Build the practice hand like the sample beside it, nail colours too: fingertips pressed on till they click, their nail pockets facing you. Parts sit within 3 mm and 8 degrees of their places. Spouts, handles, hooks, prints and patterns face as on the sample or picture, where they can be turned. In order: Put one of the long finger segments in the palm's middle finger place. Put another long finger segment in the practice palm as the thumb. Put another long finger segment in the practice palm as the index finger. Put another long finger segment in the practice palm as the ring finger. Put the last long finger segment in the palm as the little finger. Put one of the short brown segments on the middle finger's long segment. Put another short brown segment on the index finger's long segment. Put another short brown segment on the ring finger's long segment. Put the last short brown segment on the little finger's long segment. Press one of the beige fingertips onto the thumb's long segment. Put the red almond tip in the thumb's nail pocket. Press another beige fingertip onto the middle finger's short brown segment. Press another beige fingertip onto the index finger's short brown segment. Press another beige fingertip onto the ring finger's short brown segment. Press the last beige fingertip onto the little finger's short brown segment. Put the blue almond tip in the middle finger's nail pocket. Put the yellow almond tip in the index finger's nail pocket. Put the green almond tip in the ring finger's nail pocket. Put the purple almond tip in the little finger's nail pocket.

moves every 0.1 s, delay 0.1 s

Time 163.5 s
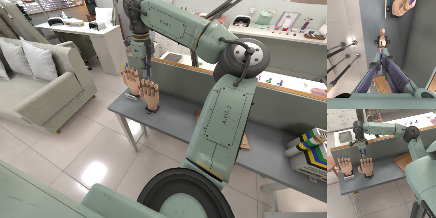C549 R480580375500600500543500590001e547539318

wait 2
R500502500
R500504500
R500505500
R500505500
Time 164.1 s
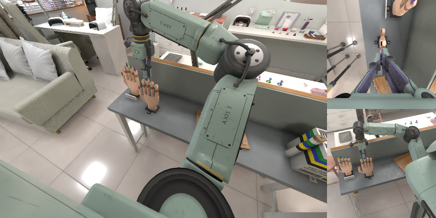C549 R480580375500600500543500590001e548539318

R500506500
R500507500
R500500500
hold
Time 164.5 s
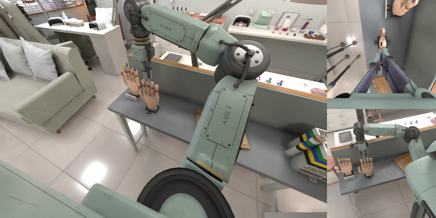C549 R480582375500600500543500590001e548540318

hold
R500498500
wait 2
R500501500
R500504501
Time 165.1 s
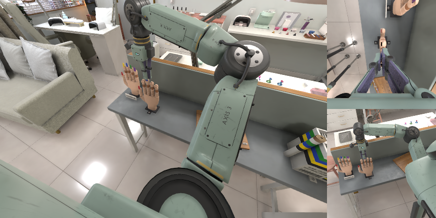C549 R480582375500600500543500590001e548540318

R500508501
R500510501
R500509501
hold
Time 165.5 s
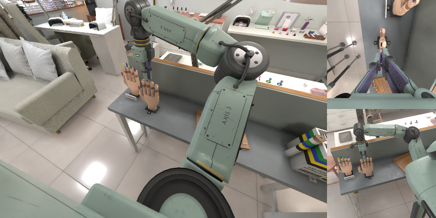C549 R480583375500600501543499590001e548541319

hold
R500503501
R500499500
R500498500
R500498500500500500510
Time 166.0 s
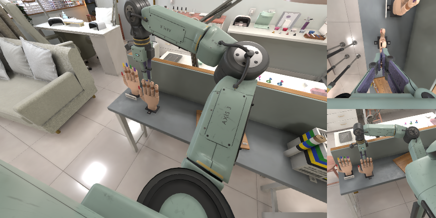C549 R480583375500600500543500590001e548540318

R500498500500500500504
hold
hold
hold
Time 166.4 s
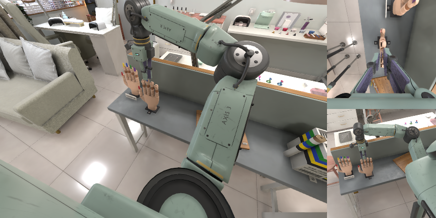C549 R480583375500600500543500590010e548540318

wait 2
R500486500
R502473498
R509473492
R518486485500500500503
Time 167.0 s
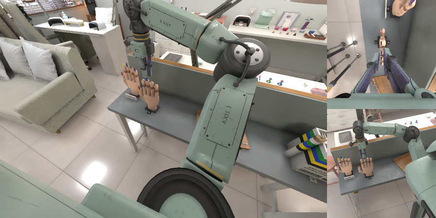C549 R480577375500600500543500590010e547538318

R531505476500498500500
R541521467500496500500
R545530463499494500500
R544532464499493500500
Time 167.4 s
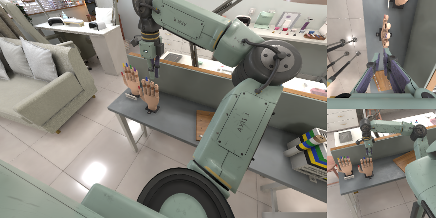C549 R492578365500600501541499591010e560538309

R544533464499492500500
R544533464499491500500
R545533463499491500500
R544533464499491500500
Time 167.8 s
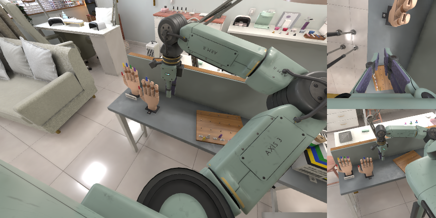C549 R510591350500600501530500595013e579547293

R544533464499491500500
R544533464499491499500
R543532464499492499500
R543532465500492500500e515515438
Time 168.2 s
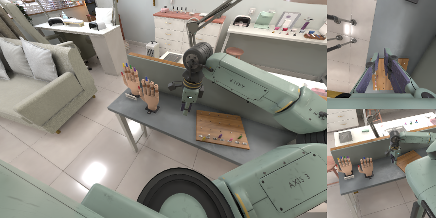C549 R531606333500600500516500599013e594562267

R541533466500494500500e510510436
R537532469499495499500
R525526479
R515520488
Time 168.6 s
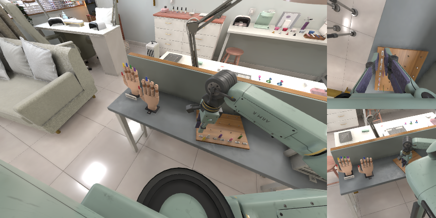C549 R547620320500600500508500600013e598568244

R507511495500500500500
hold
hold
hold
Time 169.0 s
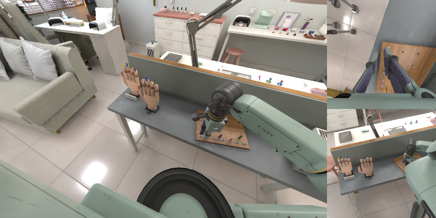C549 R550624318500600500507500600013e598570242

hold
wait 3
R500504500500499500500
R500508500500497500500
R500513500
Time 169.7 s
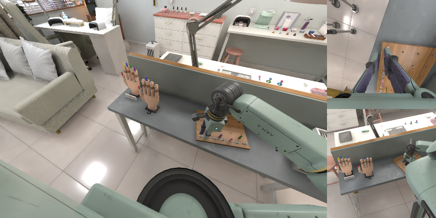C549 R550625318500600500506500600013e598571242

R500514500500499500487
R500510500
R500504500
hold
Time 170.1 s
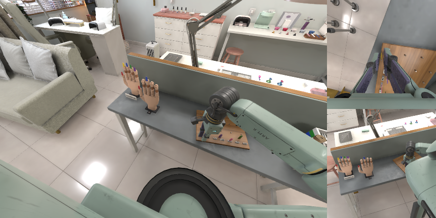C549 R550629318500600500505500600008e598573242

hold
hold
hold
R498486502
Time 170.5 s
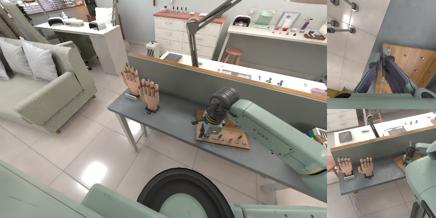C549 R550629318500600500505500600001e598573242

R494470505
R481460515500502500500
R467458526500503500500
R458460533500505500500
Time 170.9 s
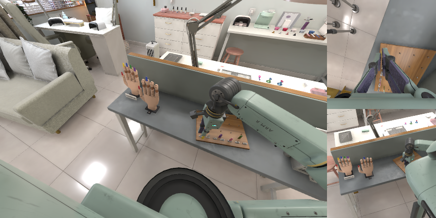C549 R546619321500600500506500600002e597567247

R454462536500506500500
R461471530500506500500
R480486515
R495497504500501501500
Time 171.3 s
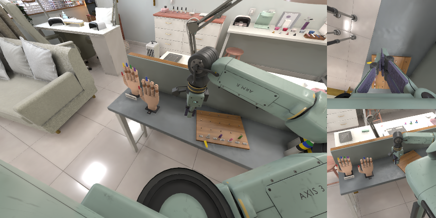C549 R529604334501600500513500599000e592554270

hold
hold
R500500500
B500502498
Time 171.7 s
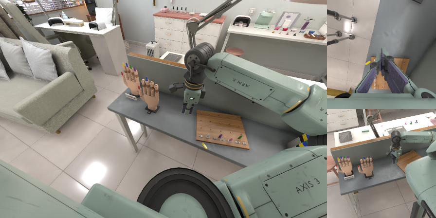C549 R528603335500600500514500599000e591553272

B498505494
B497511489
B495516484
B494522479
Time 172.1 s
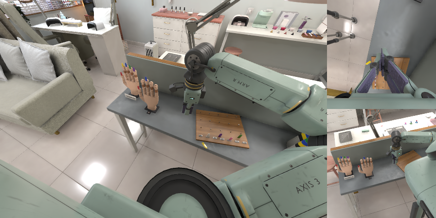C549 R528603335500600500514500599000e591553272

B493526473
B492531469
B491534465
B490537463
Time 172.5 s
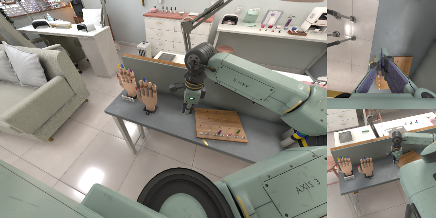C549 R528603335500600500514500599000e590553270

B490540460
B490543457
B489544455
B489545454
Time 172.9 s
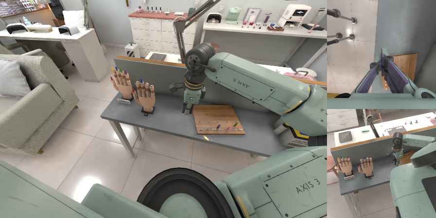C549 R528603335500600500514500599000e590553270

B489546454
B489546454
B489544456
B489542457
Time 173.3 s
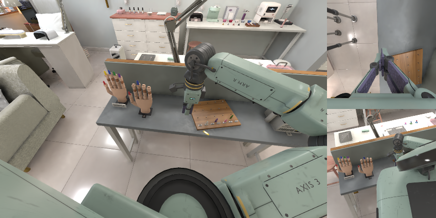C549 R528603335500600500514500599000e591553272

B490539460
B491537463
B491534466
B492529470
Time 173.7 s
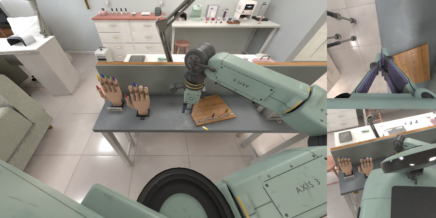C549 R528603335500600500514500599000e591553272

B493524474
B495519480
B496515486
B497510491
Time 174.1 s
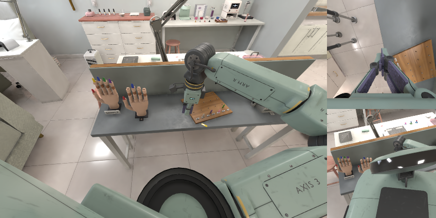C549 R528603335500600500514500599000e591553272

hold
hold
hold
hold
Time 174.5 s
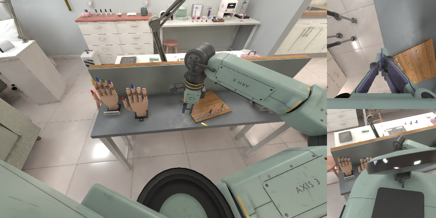C549 R528603335500600500514500599000e591553272

hold
R512510503500494500500
R526521506500488500500
R540531510500484500500
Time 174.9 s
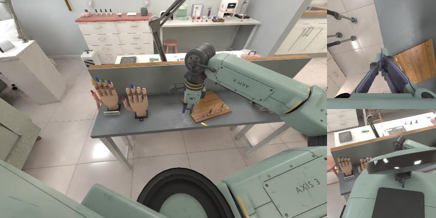C549 R531606336500600500508500600000e593558270

R548537512500481500500
R551540512500480500500
R548537511500480499500
R538529509501481499500
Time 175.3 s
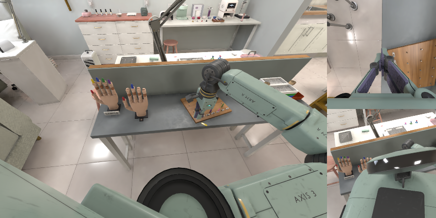C549 R548619340499600499486501599000e596567264

R524519506501485499500
R512510503501491499500
R504503501
R501499500
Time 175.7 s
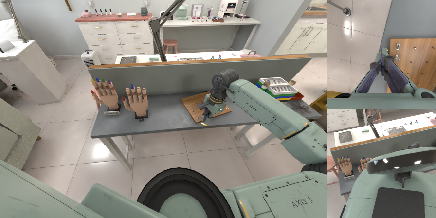C549 R559628343500600500465500594000e597573261

R500499500500500500500
hold
R500501501
R499509503
